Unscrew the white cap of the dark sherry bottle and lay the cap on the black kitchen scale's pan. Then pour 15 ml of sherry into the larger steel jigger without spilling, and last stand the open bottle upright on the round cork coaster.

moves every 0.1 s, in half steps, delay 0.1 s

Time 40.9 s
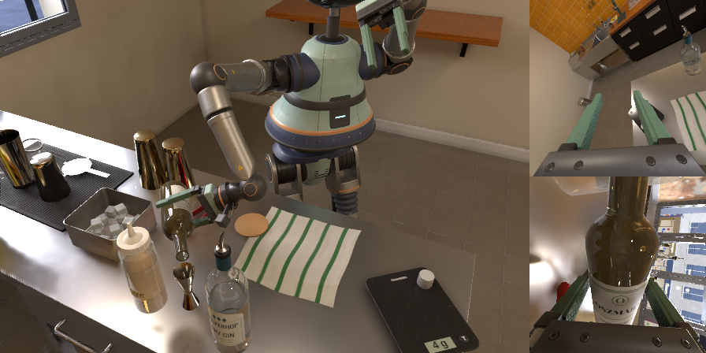C538 R433679441406535498465406505076e462608486 L555576432502548412422556529052e594578537

hold
hold
hold
hold
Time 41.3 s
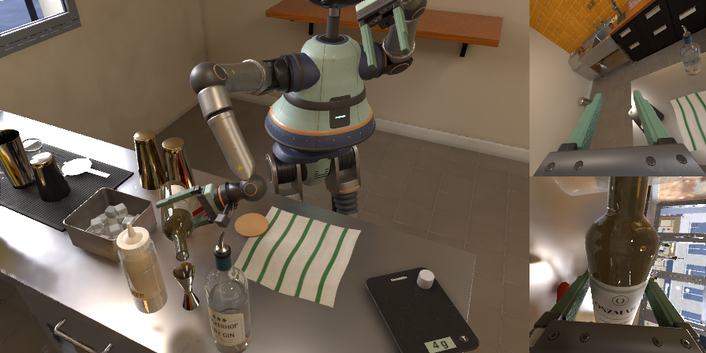C538 R433679441406535498465406505076e462608486 L555576432502548412422556529052e594578537

hold
hold
hold
hold
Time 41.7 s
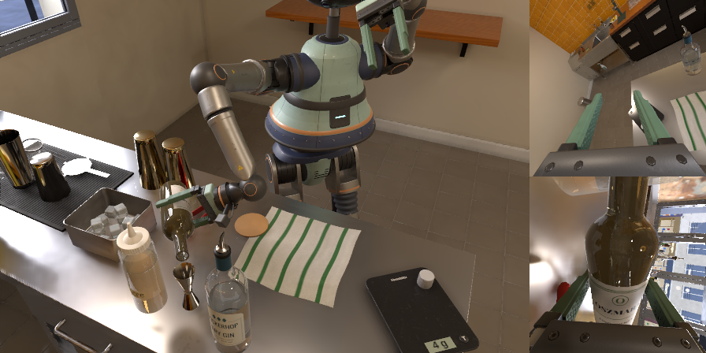C538 R433679441406535498465406505076e462608486 L555576432502548412422556529052e594578537

hold
hold
hold
hold
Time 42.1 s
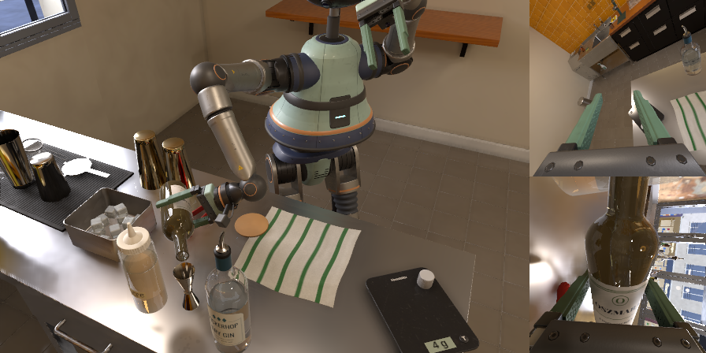C538 R433679441406535498465406505076e462608486 L555576432502548412422556529052e594578537

hold
hold
hold
hold
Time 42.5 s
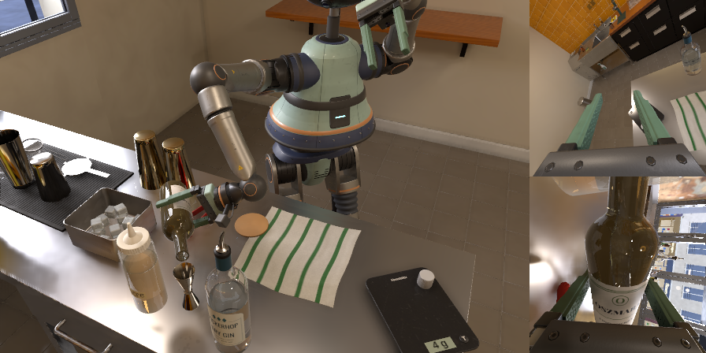C538 R433679441406535498465406505076e462608486 L555576432502548412422556529052e594578537

hold
hold
hold
hold
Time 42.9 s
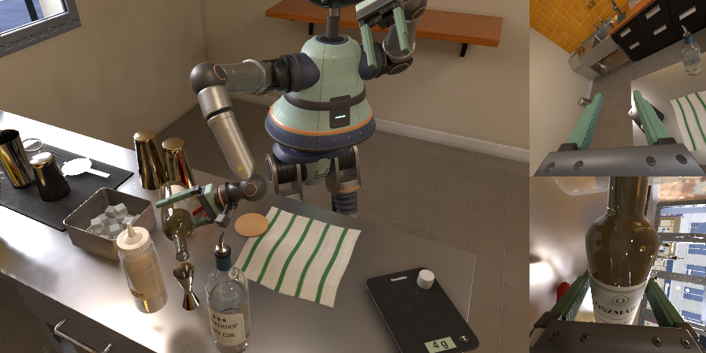C538 R433679441406535498465406505076e462608486 L555576432502548412422556529052e594578537

hold
hold
hold
hold
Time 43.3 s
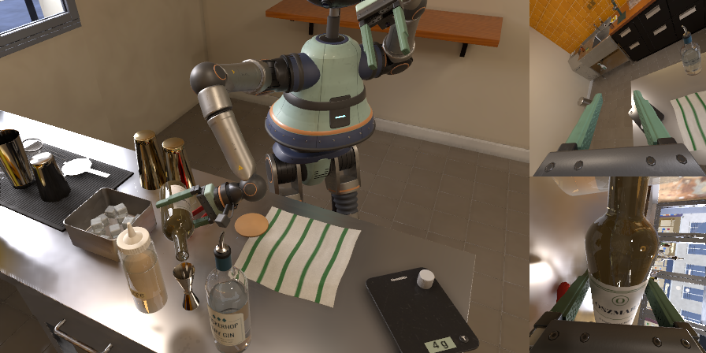C538 R433679441406535498465406505076e462608486 L555576432502548412422556529052e594578537

hold
hold
hold
hold
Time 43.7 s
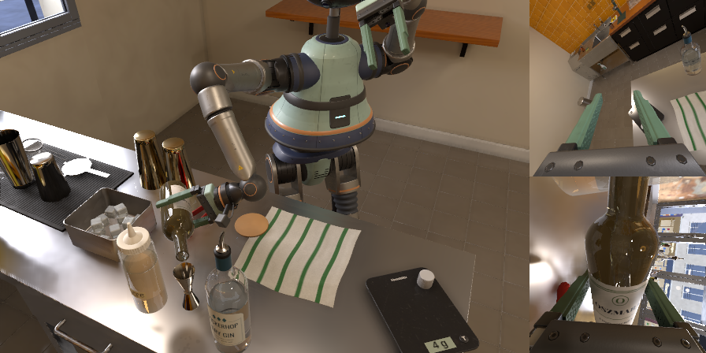C538 R433679441406535498465406505076e462608486 L555576432502548412422556529052e594578537

R503494501503500501500
hold
R503494501503500501500
hold
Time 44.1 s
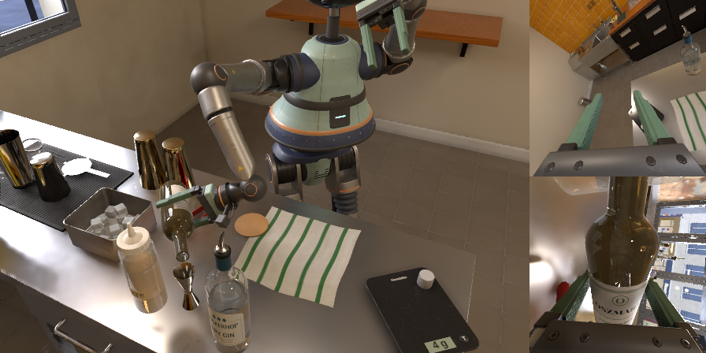C538 R433679441406535498465406504076e463608486 L555576432502548412422556529052e594578537

hold
hold
hold
hold
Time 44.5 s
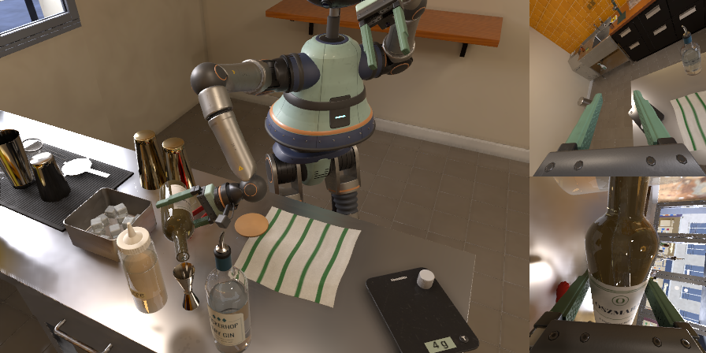C538 R433679441406534498465406504076e463608486 L555576432502548412422556529052e594578537

hold
hold
hold
hold
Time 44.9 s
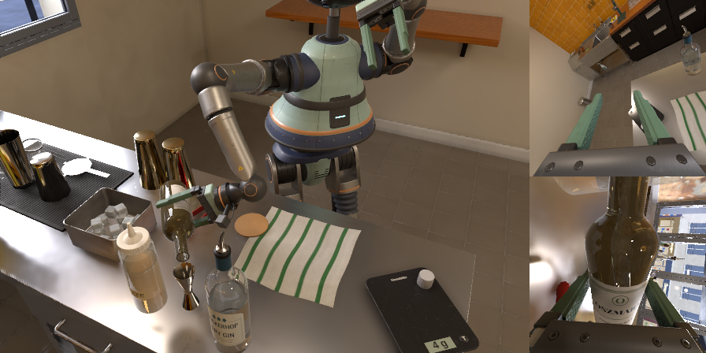C538 R433679441406534498465406504076e463608486 L555576432502548412422556529052e594578537

hold
hold
hold
hold
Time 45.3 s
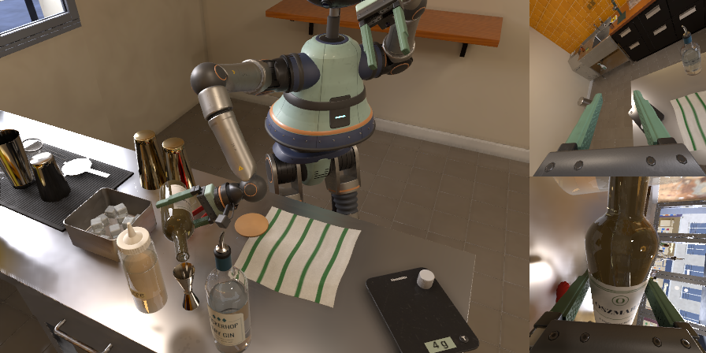C538 R433679441406535498465406504076e463608486 L555576432502548412422556529052e594578537

hold
hold
hold
R503494501503500501500
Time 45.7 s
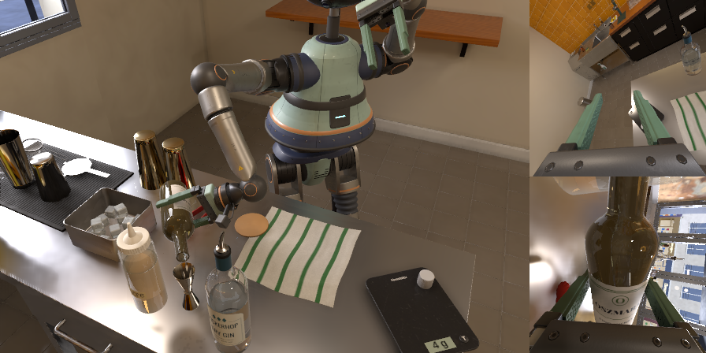C538 R433679441406535498465406504076e463608486 L555576432502548412422556529052e594578537

hold
hold
hold
hold
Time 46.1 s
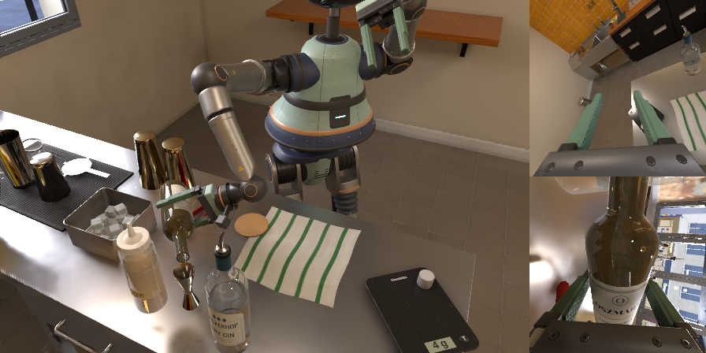C538 R433679441406534498466406503076e463608486 L555576432502548412422556529052e594578537

hold
hold
hold
hold
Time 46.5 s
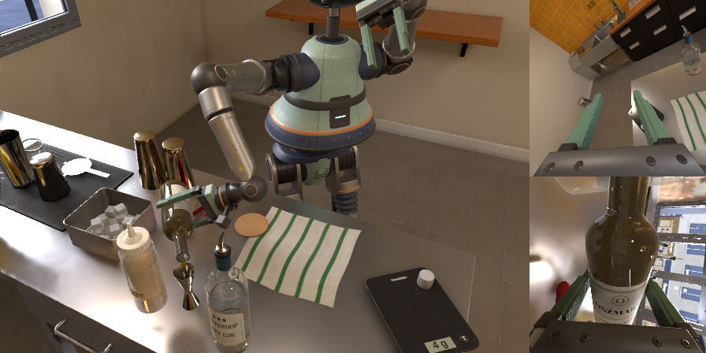C538 R433679441406534498466406503076e463608486 L555576432502548412422556529052e594578537

hold
hold
hold
hold
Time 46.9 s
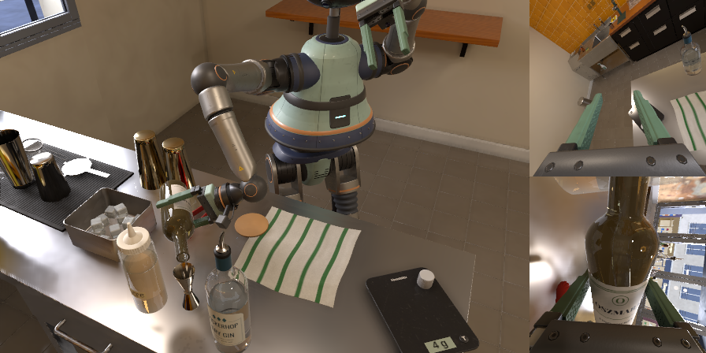C538 R433679441406534498466406503076e463608486 L555576432502548412422556529052e594578537

hold
hold
hold
hold
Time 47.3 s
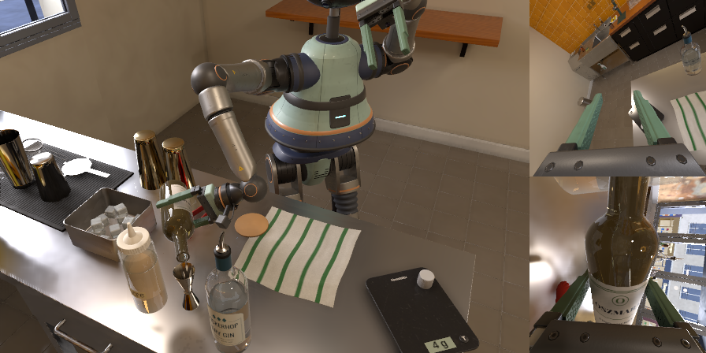C538 R433679441406534498466406503076e463608486 L555576432502548412422556529052e594578537

hold
hold
hold
hold
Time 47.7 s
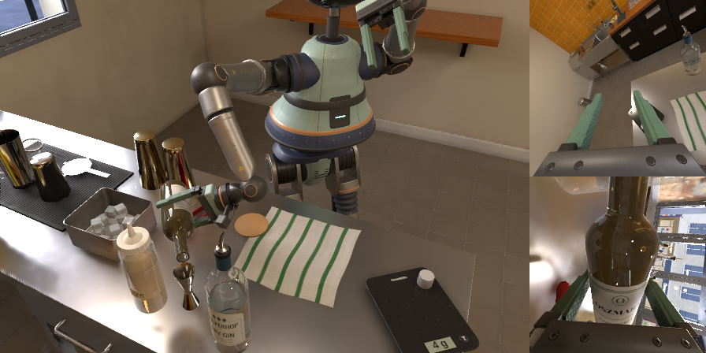C538 R433679441406534498466406503076e463608486 L555576432502548412422556529052e594578537

hold
hold
hold
hold
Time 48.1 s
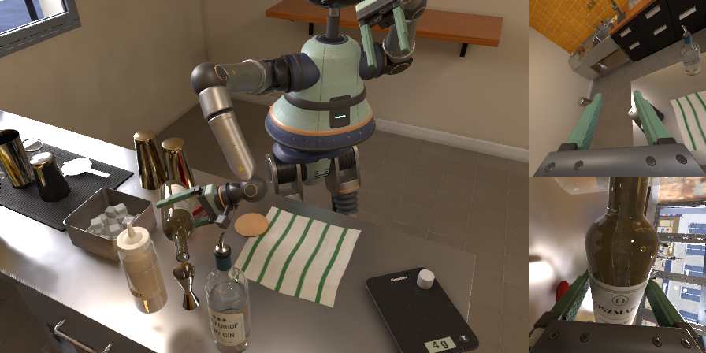C538 R433679441406534498466406503076e463608486 L555576432502548412422556529052e594578537

hold
hold
hold
hold
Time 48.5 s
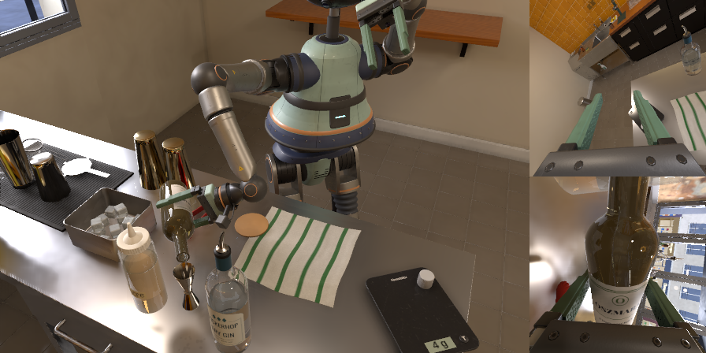C538 R433679441406534498466406503076e463608486 L555576432502548412422556529052e594578537

hold
R501492502
R501492502503500501500
hold
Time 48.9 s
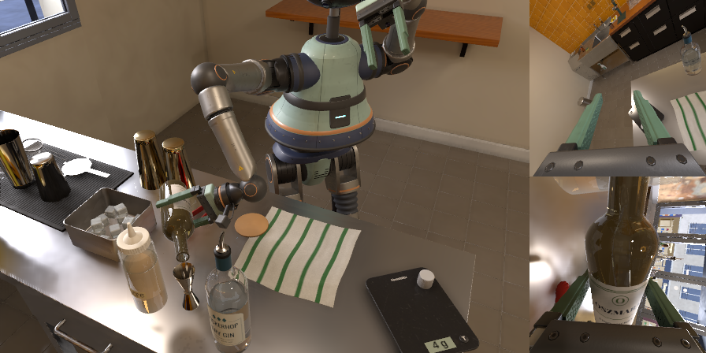C538 R433679441406534499466406503076e463608486 L555576432502548412422556529052e594578537

hold
hold
hold
hold
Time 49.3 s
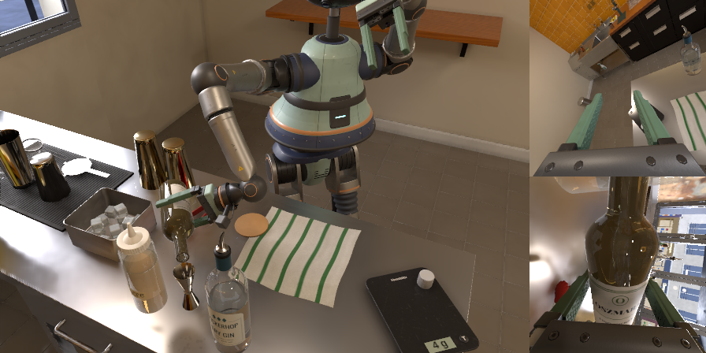C538 R433679441406534499466406502076e463608486 L555576432502548412422556529052e594578537

hold
hold
hold
hold
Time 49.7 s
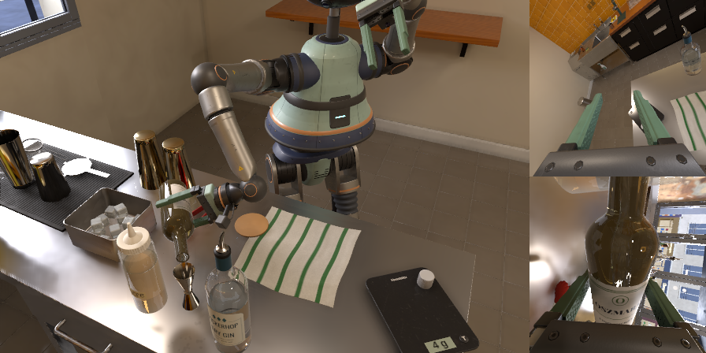C538 R433679441406534499466406502076e463608486 L555576432502548412422556529052e594578537

hold
hold
hold
hold
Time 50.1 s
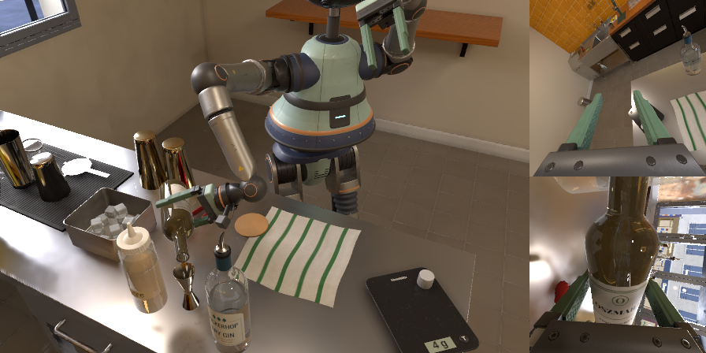C538 R433679441406534499466406502076e463608486 L555576432502548412422556529052e594578537

hold
hold
R503494501
R503492501
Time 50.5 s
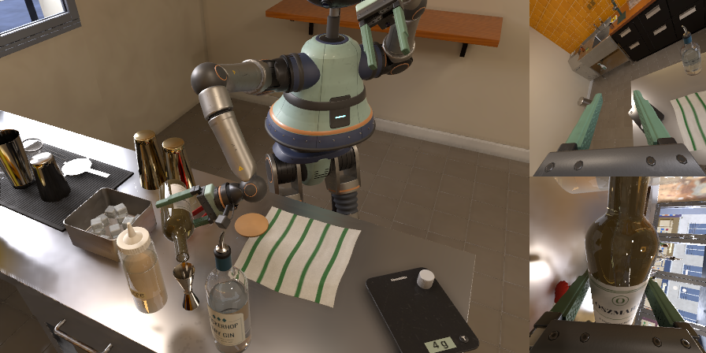C538 R433679441406534499466406502076e463608486 L555576432502548412422556529052e594578537

hold
hold
hold
hold
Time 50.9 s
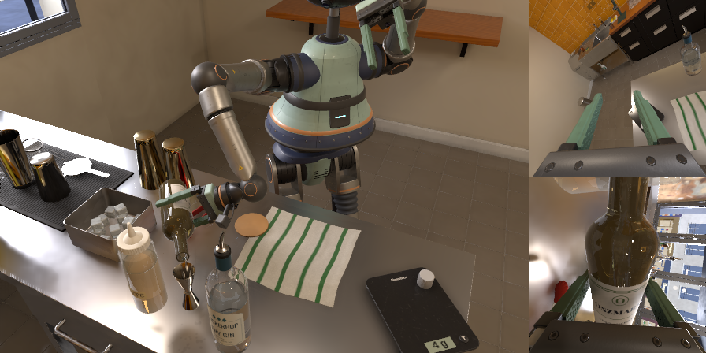C538 R433679441406534499466406502076e463608486 L555576432502548412422556529052e594578537

hold
hold
hold
hold
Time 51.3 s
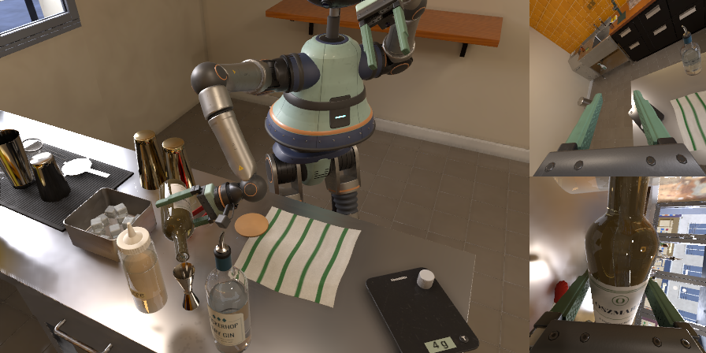C538 R433679441406534499466406502076e463608486 L555576432502548412422556529052e594578537

hold
hold
hold
hold
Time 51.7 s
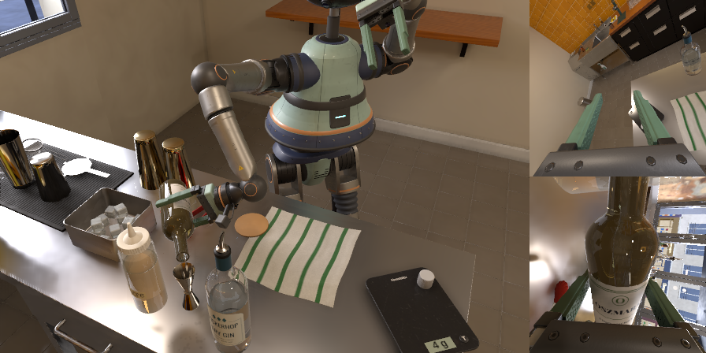C538 R433679441406534499466406502076e463608486 L555576432502548412422556529052e594578537

hold
R503496501497500499500
R503496501493500498500
R503494501493500498500
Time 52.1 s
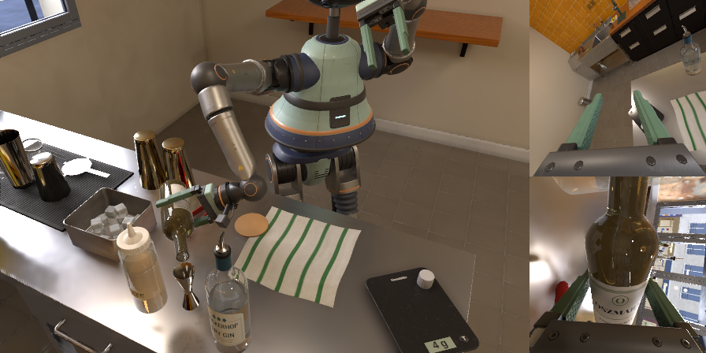C538 R433679441406535498465406505076e462607486 L555576432502548412422556529052e594578537

R503492501495500498500
hold
R503492501498500501500
hold
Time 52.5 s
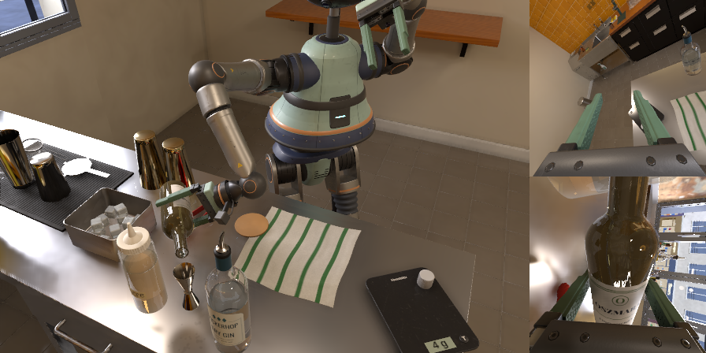C538 R433678441407536496464407508076e462607487 L555576432502548412422556529052e594578537

hold
hold
hold
hold
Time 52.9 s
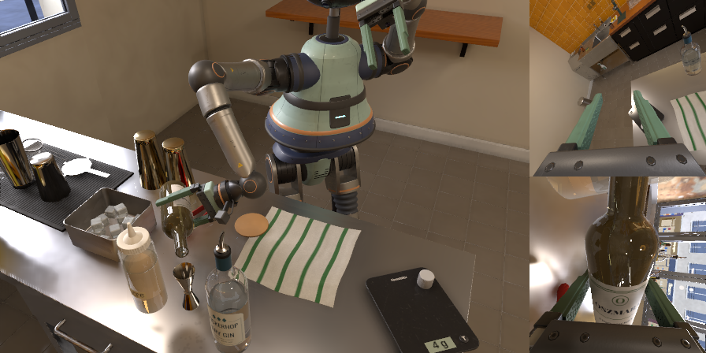C538 R433678441407536496464407508076e462607487 L555576432502548412422556529052e594578537

hold
hold
hold
hold
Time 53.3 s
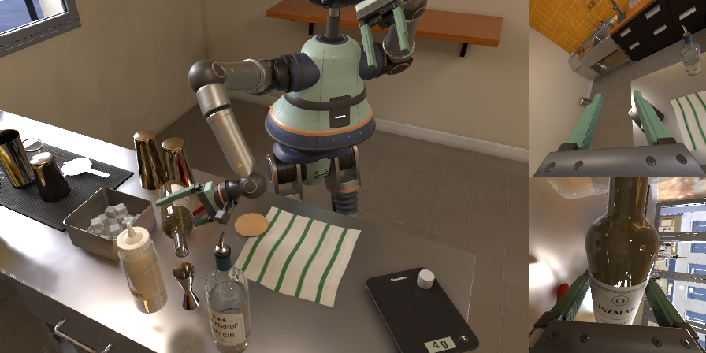C538 R433678441407536496464407508076e462607487 L555576432502548412422556529052e594578537

hold
hold
hold
hold
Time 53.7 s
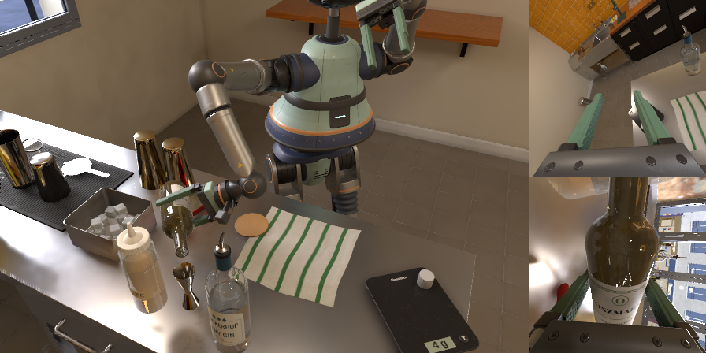C538 R433678441407536496464407508076e462607487 L555576432502548412422556529052e594578537

hold
hold
hold
hold
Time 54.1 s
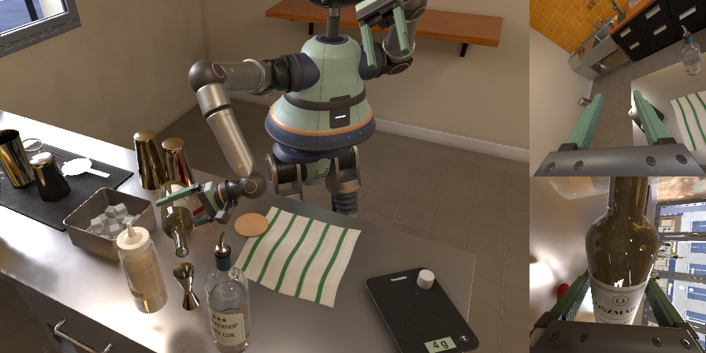C538 R433678441407536496464407508076e462607487 L555576432502548412422556529052e594578537

hold
hold
hold
hold
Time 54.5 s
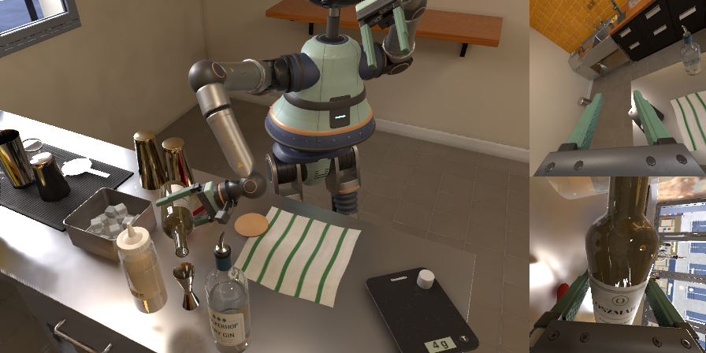C538 R433678441407536496464407508076e462607487 L555576432502548412422556529052e594578537

hold
hold
hold
hold
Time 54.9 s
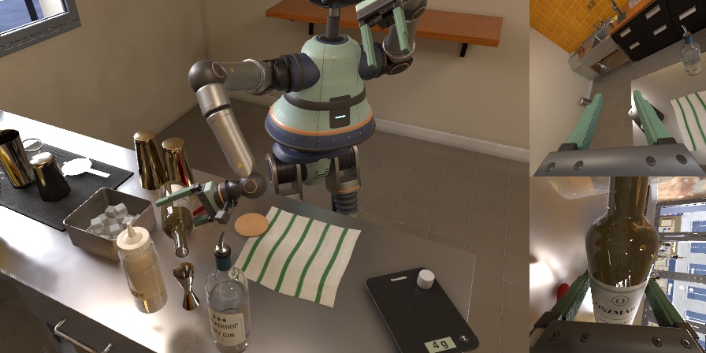C538 R433678441407536496464407508076e462607487 L555576432502548412422556529052e594578537

hold
hold
hold
hold
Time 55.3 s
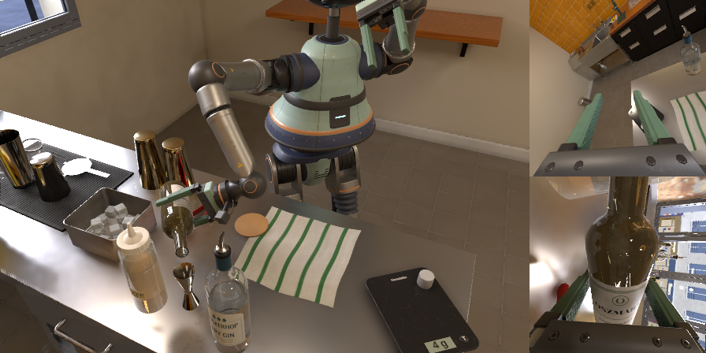C538 R433678441407536496464407508076e462607487 L555576432502548412422556529052e594578537

hold
hold
hold
hold
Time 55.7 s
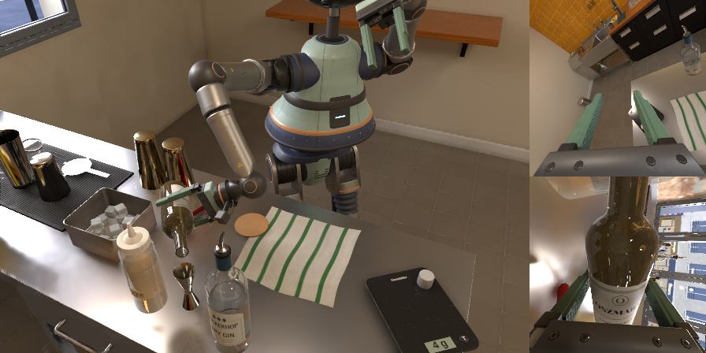C538 R433678441407536496464407508076e462607487 L555576432502548412422556529052e594578537

R501496502503500501500
hold
R503498501504500501500
R503498501504500501500
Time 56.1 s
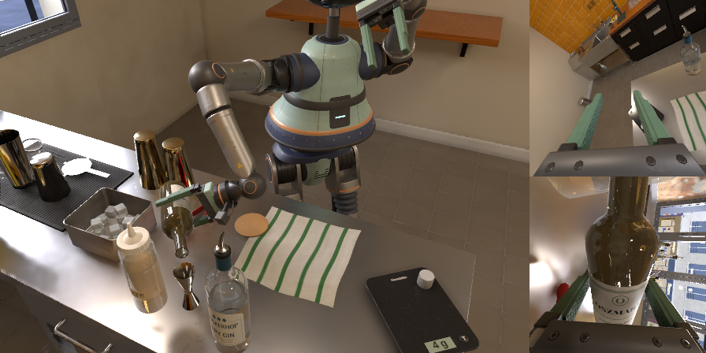C538 R433679441407535497464407507076e462607487 L555576432502548412422556529052e594578537

R503498501505500502500
R503498501505500502500
R503496501507500502500
R501492502
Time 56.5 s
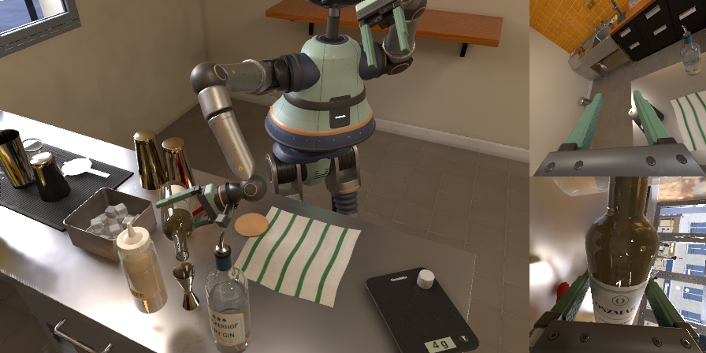C538 R433679441406534498466406503076e463608486 L555576432502548412422556529052e594578537

R501490502504500501500
R501488502505500502500
R503490501
R503492501503500501500
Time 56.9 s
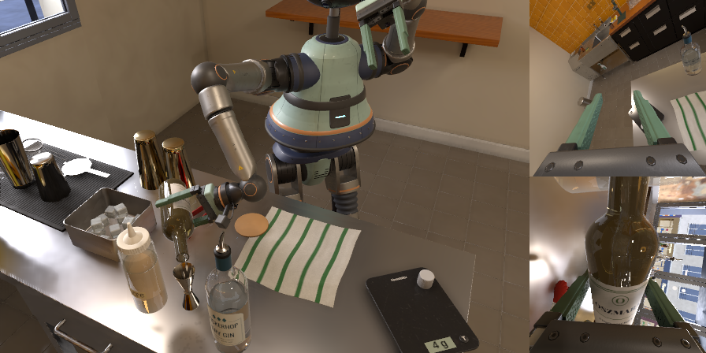C538 R433678441406534499466406501076e463608486 L555576432502548412422556529052e594578537

hold
hold
hold
hold
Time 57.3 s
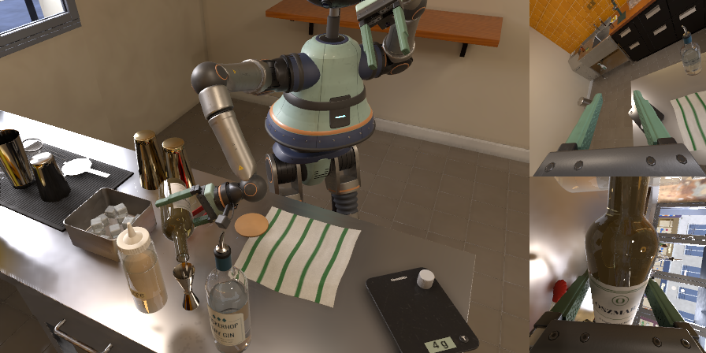C538 R433678441406534499466406501076e463608486 L555576432502548412422556529052e594578537

hold
hold
hold
hold
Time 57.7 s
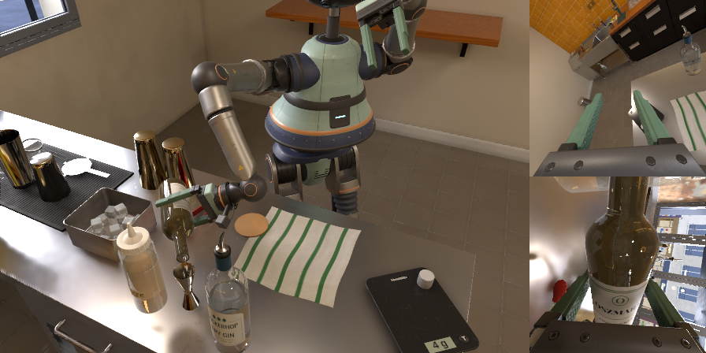C538 R433678441406534499466406501076e463607486 L555576432502548412422556529052e594578537

hold
hold
hold
hold
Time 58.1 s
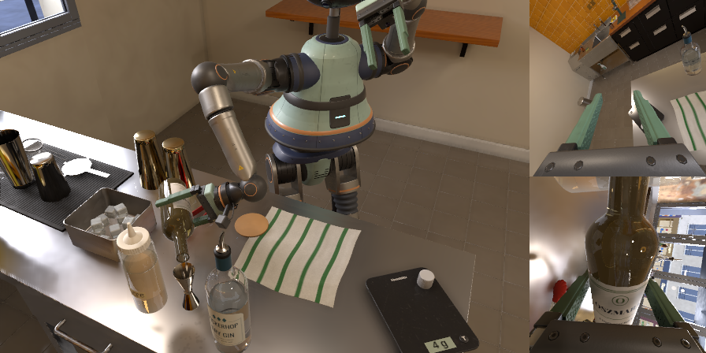C538 R433678441406534499466406501076e463608486 L555576432502548412422556529052e594578537

hold
hold
hold
hold
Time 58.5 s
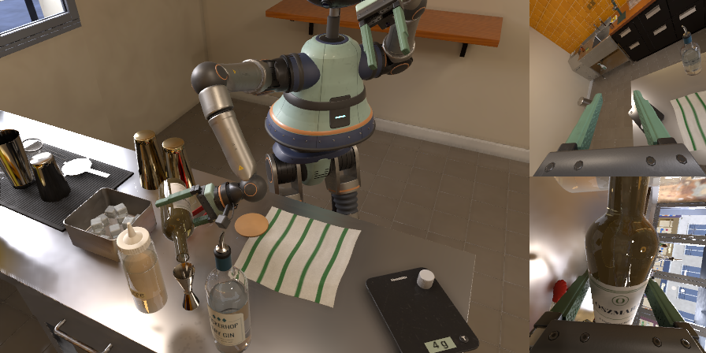C538 R433678441406534499466406501076e463608486 L555576432502548412422556529052e594578537

hold
hold
hold
hold
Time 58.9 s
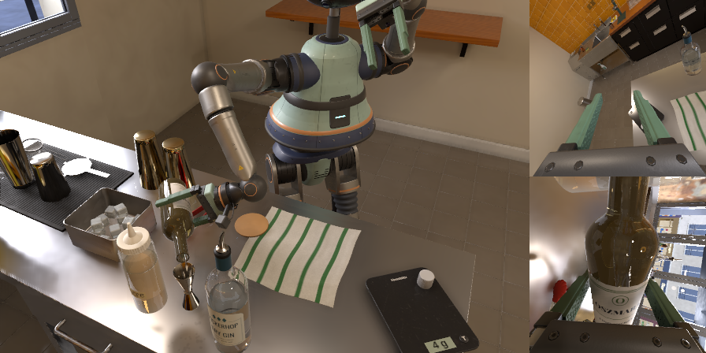C538 R433678441406534499466406501076e463608486 L555576432502548412422556529052e594578537

hold
hold
hold
hold
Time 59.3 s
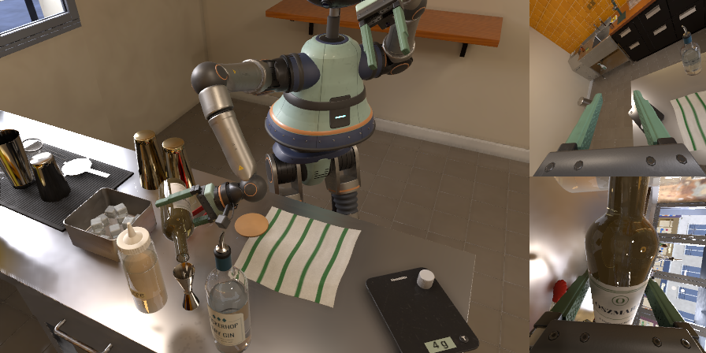C538 R433678441406534499466406501076e463608486 L555576432502548412422556529052e594578537

hold
hold
hold
hold
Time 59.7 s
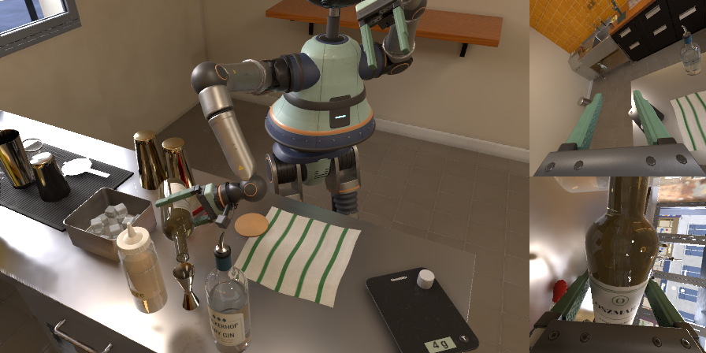C538 R433678441406534499466406501076e463608486 L555576432502548412422556529052e594578537

hold
hold
hold
hold
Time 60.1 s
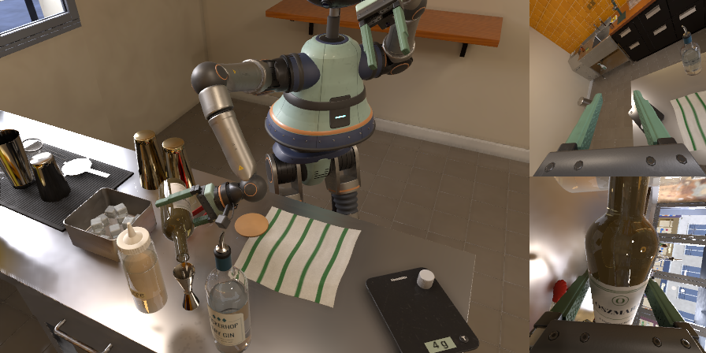C538 R433678441406534499466406501076e463608486 L555576432502548412422556529052e594578537

hold
hold
hold
hold
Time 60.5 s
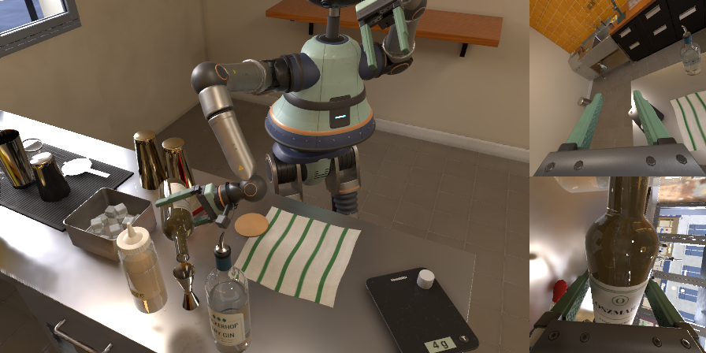C538 R433678441406534499466406501076e463608486 L555576432502548412422556529052e594578537

hold
hold
hold
hold
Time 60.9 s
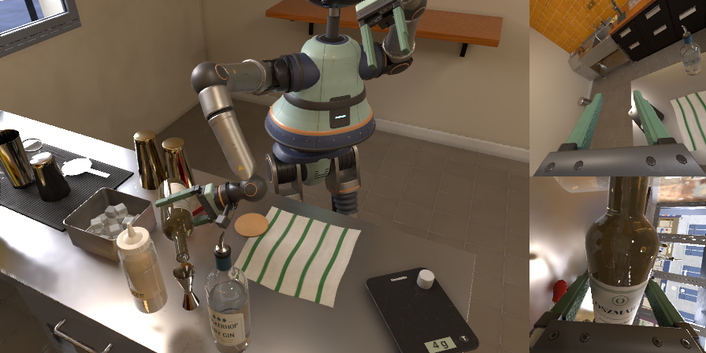C538 R433678441406534499466406501076e463608486 L555576432502548412422556529052e594578537

hold
hold
hold
hold
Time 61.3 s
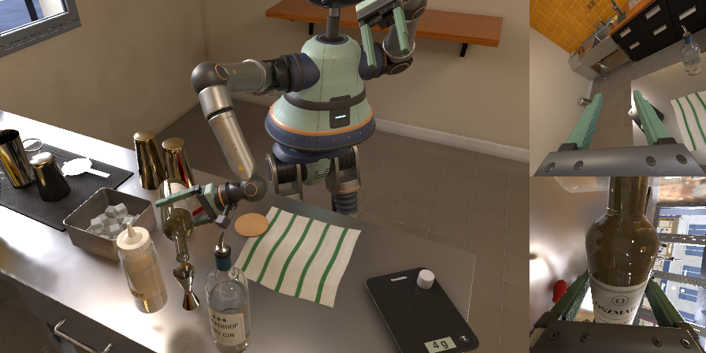C538 R433678441406534499466406501076e463608486 L555576432502548412422556529052e594578537

R503492501
R503492501503500501500
hold
hold
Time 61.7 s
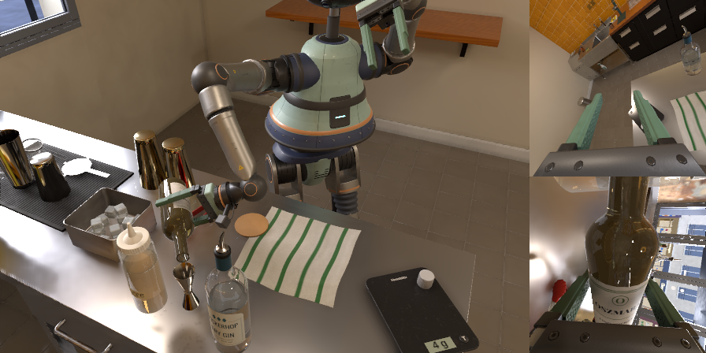C538 R433678441406533500467406500076e463607486 L555576432502548412422556529052e594578537

hold
hold
hold
hold
